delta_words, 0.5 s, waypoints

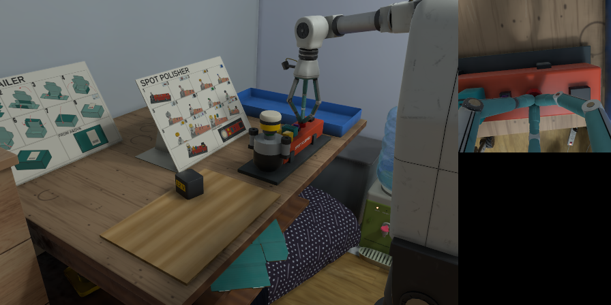R 249 449 1188, 0 100 0, 95 0 32, 0, tips 0 -6 199, 5 3 199, -6 3 199. Base. Camera 1297, 0 44 90, 100 0 0

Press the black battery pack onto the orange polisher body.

R left 10 up 99 near 10 cw 3 open 21t500488501i511506501m490506501 B500500500
